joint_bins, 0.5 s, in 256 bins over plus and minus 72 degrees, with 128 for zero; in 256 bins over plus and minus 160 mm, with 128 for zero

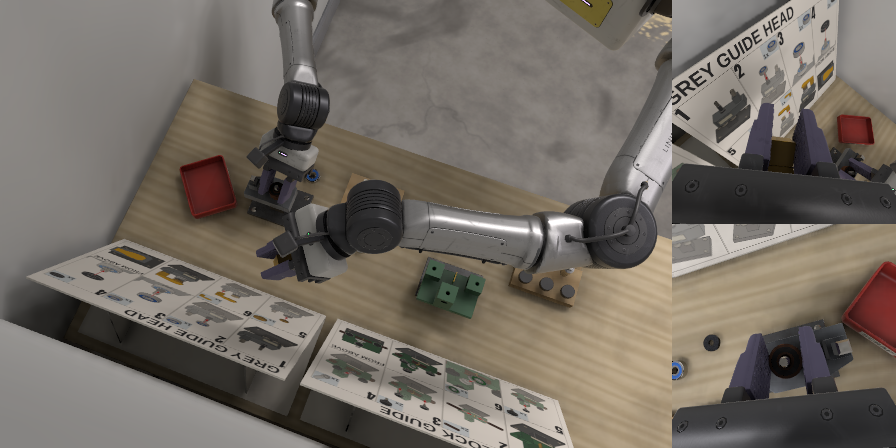R joints 44 31 -56 97 -153 62 38, 624 -134 91, 66 21 -72, 30 -95 0, 29. L joints 80 19 -71 73 -126 49 27, 750 25 321, 72 -42 -56, -51 -86 0, 22. Torso joints 484. Camera 859 267 1237, -22 -23 -95, -71 71 0

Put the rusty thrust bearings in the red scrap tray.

131 129 129 131 131 133 128 0 128 128 128 128 128 128 128 1 128
